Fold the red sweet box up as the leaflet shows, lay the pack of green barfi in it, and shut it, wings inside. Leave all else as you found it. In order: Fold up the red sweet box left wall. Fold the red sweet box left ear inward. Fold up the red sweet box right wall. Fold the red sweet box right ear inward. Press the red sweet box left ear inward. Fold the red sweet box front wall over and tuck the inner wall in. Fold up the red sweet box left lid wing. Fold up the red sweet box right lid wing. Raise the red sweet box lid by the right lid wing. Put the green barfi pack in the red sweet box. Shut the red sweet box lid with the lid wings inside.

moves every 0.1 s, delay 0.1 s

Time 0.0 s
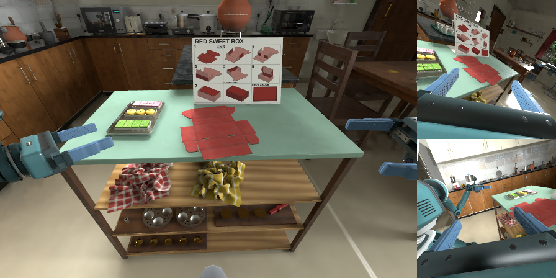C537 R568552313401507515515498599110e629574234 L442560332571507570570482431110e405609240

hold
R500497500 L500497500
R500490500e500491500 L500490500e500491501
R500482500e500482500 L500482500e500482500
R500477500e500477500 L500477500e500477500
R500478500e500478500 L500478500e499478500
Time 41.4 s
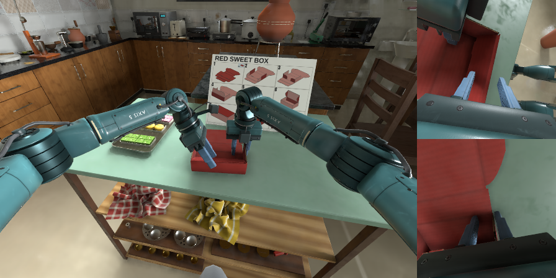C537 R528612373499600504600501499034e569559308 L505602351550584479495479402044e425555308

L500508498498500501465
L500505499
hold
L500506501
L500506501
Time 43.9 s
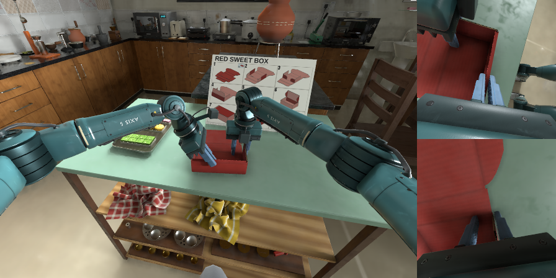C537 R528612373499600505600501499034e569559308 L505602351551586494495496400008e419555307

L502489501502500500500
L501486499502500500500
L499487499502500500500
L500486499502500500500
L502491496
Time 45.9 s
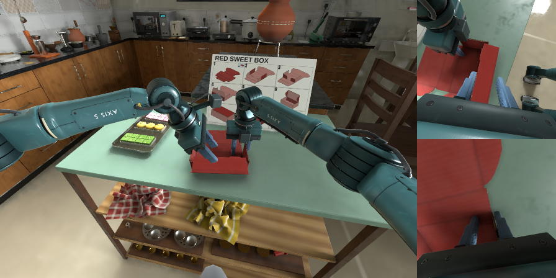C537 R528612373499600504600501499034e569559308 L505587344550585516498520402042e410546304

L500504484513500499500
L500503490508500500500
L500501497
hold
hold
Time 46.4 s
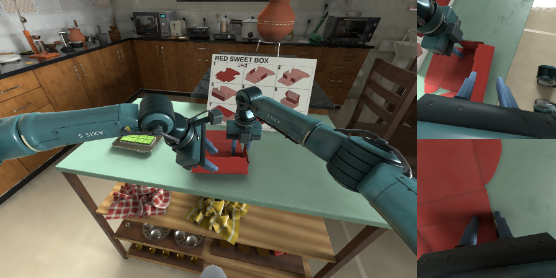C537 R528612373499600504600501499034e569559308 L505588338550581529498534406042e405546301

L500511507507500500512
L500521513515500499516e496509497
L500526515518500499500e498515497
L500522515517500500500
L500515515511500500500
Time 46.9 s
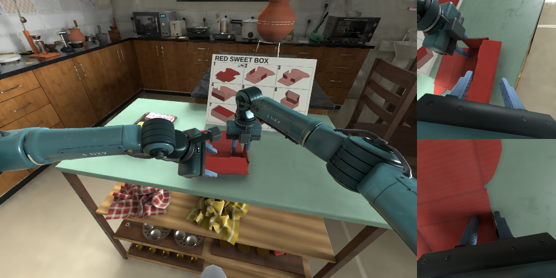C537 R528612373499600504600501499034e569559308 L505596343551574545499552415058e404549300

L501508515504500500494
L501503515497500500500
L500502516491500500488
L500505516487500501500
L501502513485500500496
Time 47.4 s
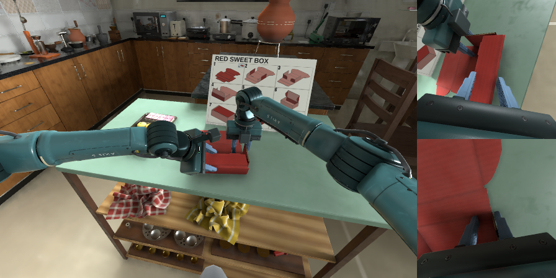C537 R528612373499600504600501499034e569559308 L505599350551575543498551414044e406551301

L501501509484500500500
L500501507483500500500
L500502504484500500500
L501502502485500500504
L501502500485500500500
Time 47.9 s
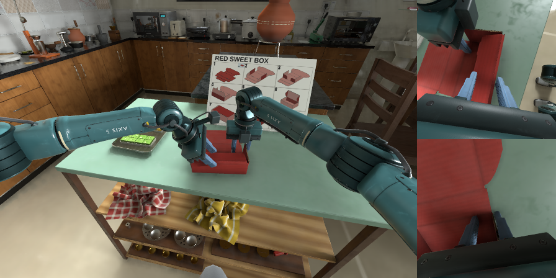C537 R528612373499600504600501499034e569559308 L505600353550584519498523403040e412550304

L501501498484500500511
L500504495482500501500
L500506494482500501500
L500508494482500501500
L500509494483500500500
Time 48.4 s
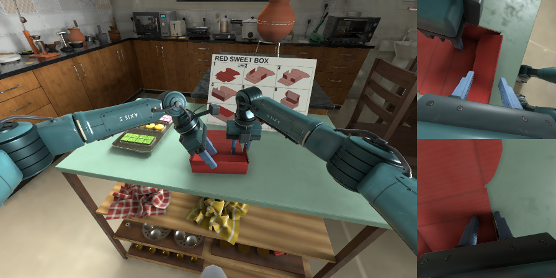C537 R528612373499600504600501499034e569559307 L505600352550586494498494400053e419551307

L500507495488501500500
L500504497495501501505
L500502499499500501500
hold
L500501500499500500496
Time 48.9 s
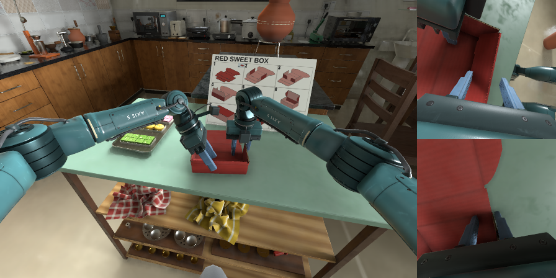C537 R528612373499600504600501499034e569559308 L505602350550585483498481402057e423553308

hold
hold
L500504501497500500484
L500506501495500500500
L500508500496500500473
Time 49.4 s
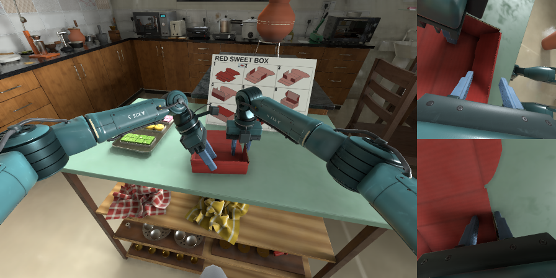C537 R528612373499600504600501499034e569559308 L505603351550584480498479402050e424553308

L501507500498500500460
L500504502499500501463
L500501502
L500500503
hold
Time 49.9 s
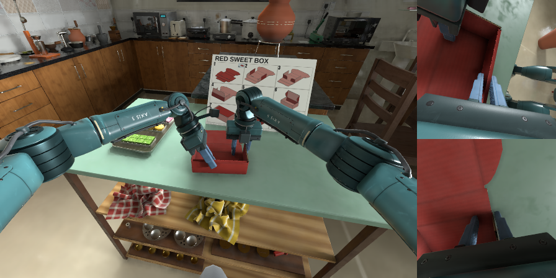C537 R528612373499600504600501499034e569559308 L505604350549584478497476403013e426555309

hold
L501504503500499500500
L501503503503499500500
L501503502507499500500
L501502502510499500500
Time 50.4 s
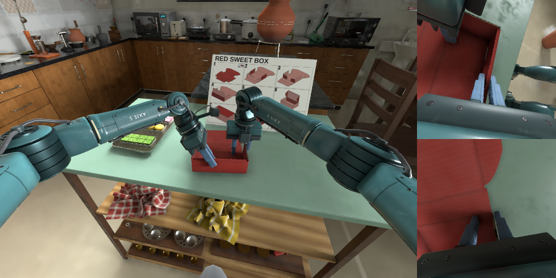C537 R528612373499600504600501499034e569559308 L505603351549585482497482402010e425554308

L501502501510499500500
L500502500510498500500
L500501500509498500500e487494496
L500499501506499500500
hold
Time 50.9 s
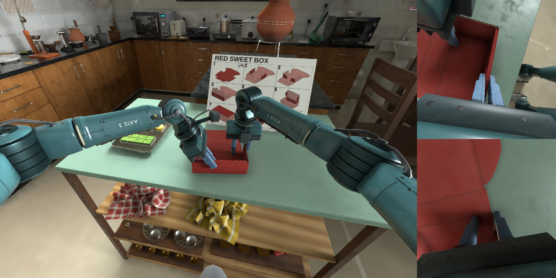C537 R528612373499600504600501499034e569559307 L505604350550586498497499400008e417552306

hold
L499503501500499500500
L499507500498499500500
L499510499496499500500
L499514499495499500500
L499515499495499500500
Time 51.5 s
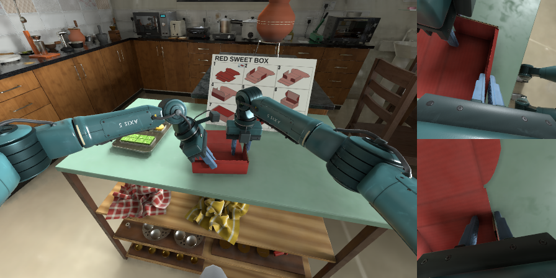C537 R528612373499600504600501499034e569559308 L505604350550586497497498400008e418552307

L499517499495499500500
hold
hold
L499517499496499501507
hold
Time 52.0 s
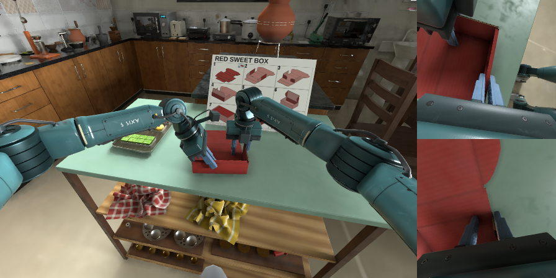C537 R528612373499600504600501499034e569559308 L505604350550586495497496400008e418553307

L499518499
L499518499
L499518499498500502507
hold
L499518499
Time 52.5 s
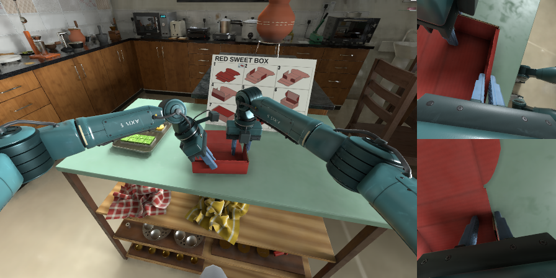C537 R528612373499600504600501499034e569559308 L506604350551586495498495400009e418553307

hold
hold
hold
L499509500499500501514
L499504501500500501507
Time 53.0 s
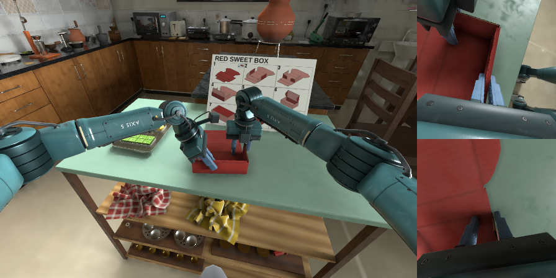C537 R528612373499600504600501499034e569559308 L506606350551586495498495400009e418554307

L499500501500500501500
L500494502501500500500
L500497501501500500500
L500500501
hold
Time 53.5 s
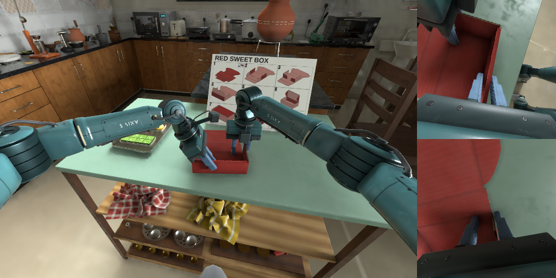C537 R528612373499600504600501499034e569559308 L505605350550586496498497400016e418553306

hold
L500501500500500500504
hold
L500499501
L500495501501500500500
L501488501502500500500
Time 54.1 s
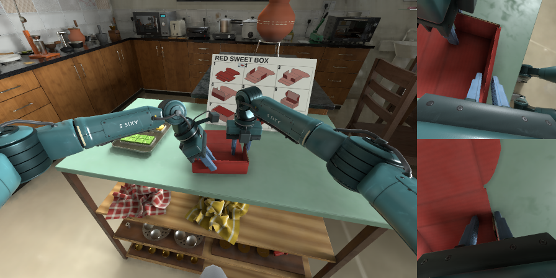C537 R528612373499600504600501499034e569559308 L505605350550586496498497400020e418553306

L500479500502500500500
L501479498502500500500
L504489492501500500503
L504500491
L502509496500500500494
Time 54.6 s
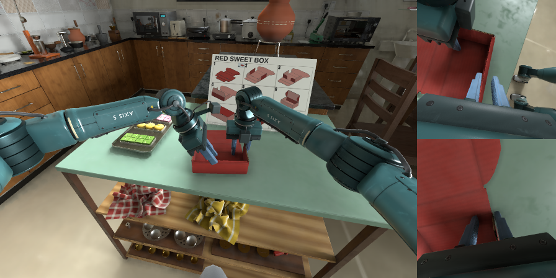C537 R528612373499600504600501499034e569559308 L506597348550586500498500400023e416549306

L501512500
L501511501
L500511500
hold
L500511500498501501500
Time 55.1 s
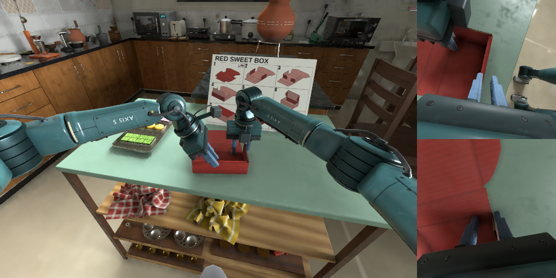C537 R528612373499600504600501499034e569559308 L506599348551586501499502400017e416550306

hold
hold
L501500500
R501507499 L500491500498499501500
R501501499 L498488506499492500500
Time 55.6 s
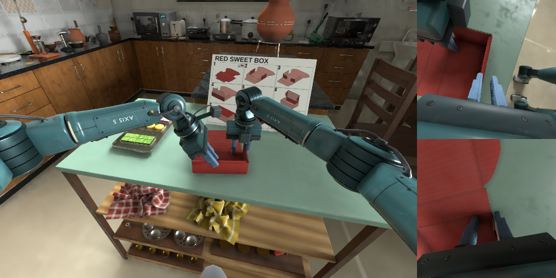C537 R528612373499600504600501499034e569559308 L506598347550586500498501400017e416550306

R501492499500499499504 L494492511500485499540
R501476500500499499500 L492497514500481498540
R501462501501500499500 L492497514500480498540
R501464502506500499500 L492497513500480499540
R500473503511500499500 L492498513500480499532e493491497
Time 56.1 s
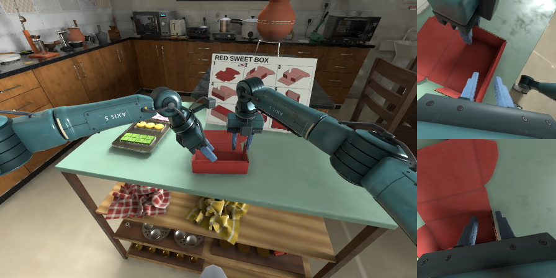C537 R528603373500600504600500499038e570554308 L504595352551585512523500403038e412547304

R494487505514500500500 L493498513500480498500e495490498
R485497506516500500503 L492498514500481498500
R482505506516500499500 L491500514500481499500
R484508507516501499495 L491500513500480499500
R489517504516500500500 L492500513500480498500
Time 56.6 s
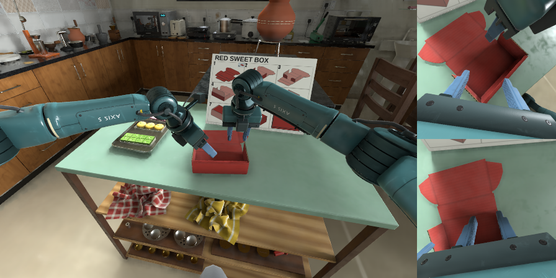C537 R523597375501596529600499500041e576554307 L499594359545584529556499417070e410543303

R493524501514500500500 L491502513500480498500
R497518500509500500500 L491503513500481499500
R498507500 L491502512500481499500
L491501512500480499500
L491502512500480498500
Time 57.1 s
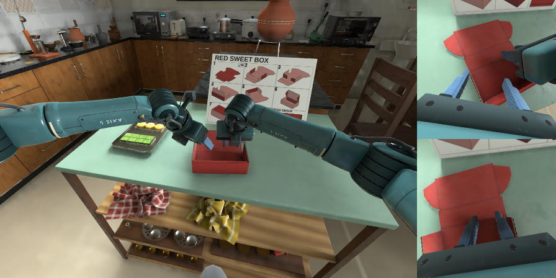C537 R519604376501588547600500499036e579560305 L494594366534583544582497442070e411542304

L490503513500480498500
L490506512500480499500
L491511512500480499500
L490515512500480499500
L490517511500481498500
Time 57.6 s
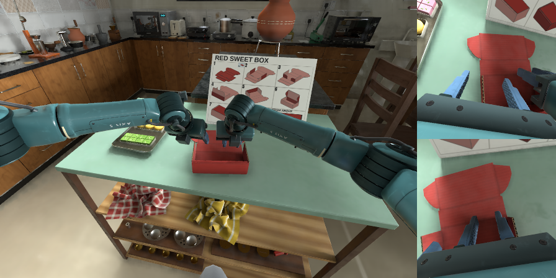C537 R519604376500588547600500499036e579560305 L489597372518582554597495476070e414543305

L491516510501482498500
L494511507501489499500
L498504503500496500500
hold
hold
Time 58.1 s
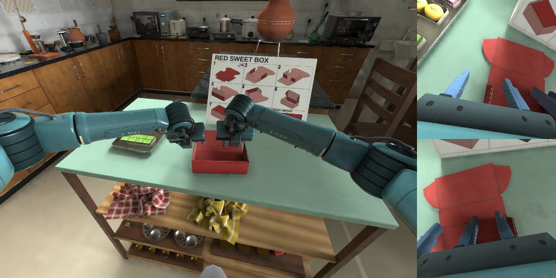C537 R519604376500588547600500499036e579560305 L486603377506582557600493499070e418547307

hold
hold
L500499499
R500499499
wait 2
L500500500
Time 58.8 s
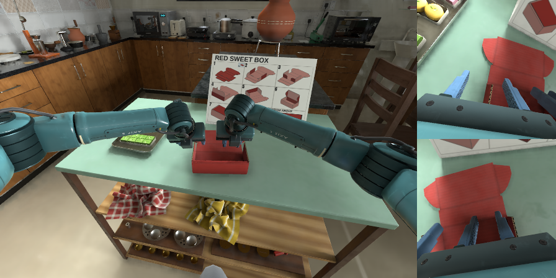C537 R519604375500588547600500499036e580560305 L486603376506582557600493499070e418547307

hold
B504500500
B516501500
B533501500
B546500500
B551500500
B547500500
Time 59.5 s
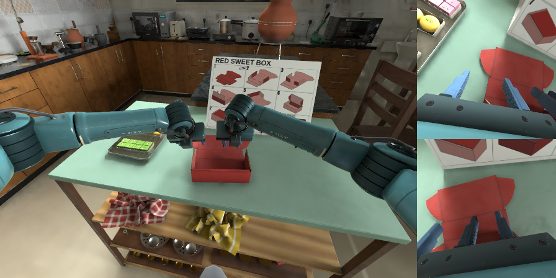C537 R519604375500588547600500499036e580560305 L486603376506582557600493499070e418547307

B535501500
B517500500
hold
hold
hold
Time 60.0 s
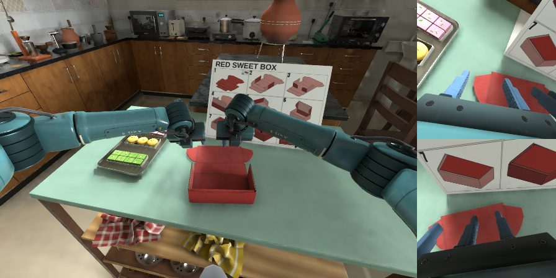C537 R519604375500588547600500499036e580560304 L486603376506582557600493499070e418547307

hold
hold
hold
R501508502 L502509502
R502516503 L504517504
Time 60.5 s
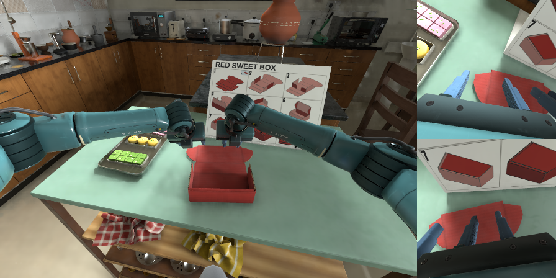C537 R519604376500588547600500499036e580560305 L486603376506582557600493499070e418547307

R501518502 L505518503
R500513501 L502512501
R500511500 L500510499
R500510500 L500508500
L500505501
